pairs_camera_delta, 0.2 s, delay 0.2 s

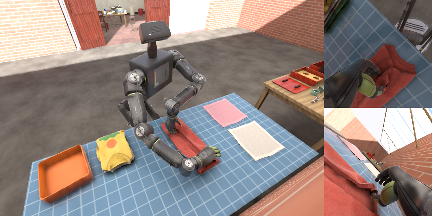R 287 275 858, 59 40 70, 59 -81 -3, 35, tips 15 22 124, 21 72 126, 4 72 125, -13 73 122, -27 74 109. L 99 126 1006, 63 38 68, 69 -67 -26, 36, tips 15 -21 124, 21 -72 125, 4 -72 125, -13 -73 122, -27 -75 110. Base. Camera 1607, 0 -74 -68

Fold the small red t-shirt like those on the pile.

R: position x=-2 y=-11 z=-8 rotation rx=-5.8 ry=-4.9 rz=+3.6 grip=+1 thumb thumb_x=+0 thumb_y=+0 thumb_z=+0 index index_x=+0 index_y=+0 index_z=+0 middle middle_x=+0 middle_y=+0 middle_z=+0 ring ring_x=+0 ring_y=-1 ring_z=+0 little little_x=+0 little_y=-1 little_z=+1 | L: position x=+4 y=-13 z=-10 rotation rx=-2.9 ry=-6.9 rz=+4.4 grip=+1 thumb thumb_x=+0 thumb_y=+1 thumb_z=+0 index index_x=+0 index_y=+0 index_z=+0 middle middle_x=+0 middle_y=+0 middle_z=+0 ring ring_x=+0 ring_y=+1 ring_z=+0 little little_x=+0 little_y=+1 little_z=+0 | base forward=+0 left=+0 turn_left=+0.0
